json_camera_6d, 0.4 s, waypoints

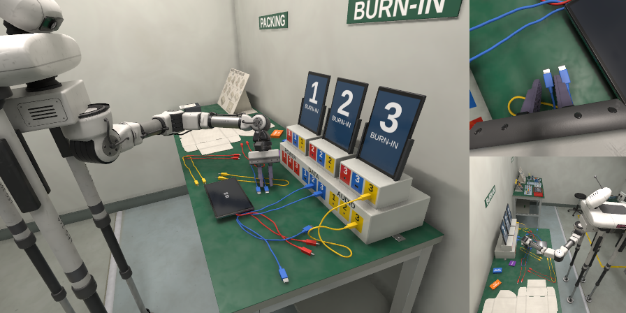R 116 99 942, 9 99 -6, -100 9 3, 24. Base. Camera 546, -10 -89 -45
{"arm": {"position": [0.116, 0.099, 0.942], "rotation": [-0.037, -0.060, -0.997, -0.995, 0.091, 0.031], "gripper": 0.024}, "base": [0.000, 0.000, 0.000]}

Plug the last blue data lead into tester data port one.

{"arm": {"position": [0.117, 0.111, 0.946], "rotation": [-0.036, -0.059, -0.998, -0.995, 0.092, 0.030], "gripper": 0.024}, "base": [0.000, 0.000, 0.000]}
